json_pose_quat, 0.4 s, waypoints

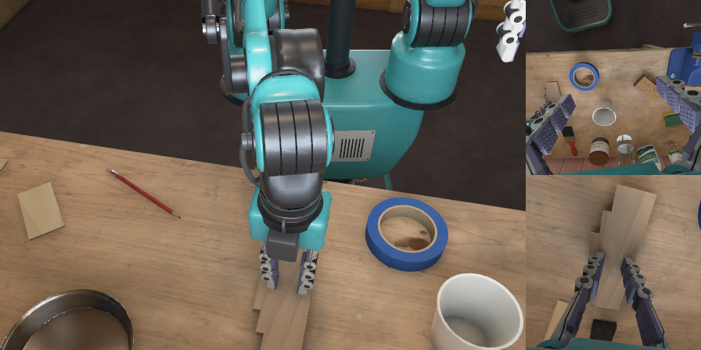R 592 -104 32, 0 0 -100, 18 98 0, 28. L 456 190 281, 0 0 -100, 0 100 0, 116. Camera 914 -105 602, -66 -5 -75, -5 100 -3
{"right": {"position": [0.592, -0.104, 0.032], "rotation": [0.000, 0.089, 0.996, -0.001], "gripper": 0.028}, "left": {"position": [0.456, 0.190, 0.281], "rotation": [0.001, 0.000, -1.000, 0.000], "gripper": 0.116}}

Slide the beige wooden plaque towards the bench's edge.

{"right": {"position": [0.505, -0.088, 0.029], "rotation": [-0.001, 0.088, 0.996, -0.002]}, "left": {"position": [0.456, 0.189, 0.281]}}
